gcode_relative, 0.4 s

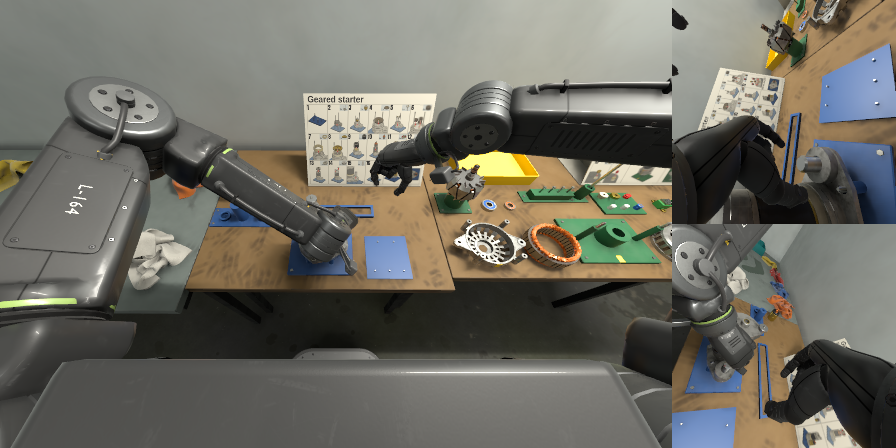R 452 -107 278, 0 1 -100, 58 82 0, 22, tips 13 15 104, 13 63 105, 6 36 62, -8 33 55, -18 32 50. L 430 -8 129, 24 26 -93, -76 65 -1, 39, tips 12 -5 104, 13 -75 105, 6 -37 59, -8 -34 53, -18 -33 47. Base. Head 0 56. Camera 125 -1 623, 56 0 -83, 0 -100 0

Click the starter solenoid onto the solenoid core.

T2 G91 G1 X-0.1 Y1.6 Z87.4 A0.0 B0.0 C0.0 S40.9
T2 M100 (little) 0.1 -0.3 0.9
